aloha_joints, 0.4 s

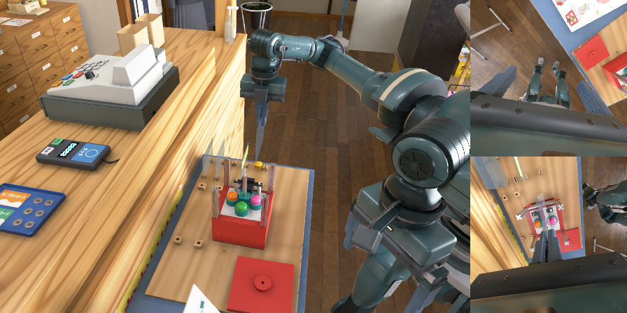R joints 78 95 -56 119 -78 109 -26, 303 -435 373, -1 0 -100, -79 62 0, 2. L joints 112 30 -82 99 -68 105 -106, 406 94 448, 0 0 -100, 0 -100 0, 110. Torso joints 491. Base. Camera 717 275 876, -34 -72 -61, -91 42 1
[1.952, 0.519, -1.432, 1.733, -1.180, 1.829, -1.850, 1.00, 1.362, 1.658, -0.973, 2.069, -1.362, 1.908, -0.456, 0.02, 0.491, 0.000, 0.000, 0.000]

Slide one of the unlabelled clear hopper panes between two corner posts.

[1.952, 0.519, -1.431, 1.734, -1.180, 1.829, -1.850, 1.00, 1.332, 1.533, -0.955, 2.194, -1.339, 1.882, -0.211, 0.00, 0.491, 0.000, 0.000, 0.000]
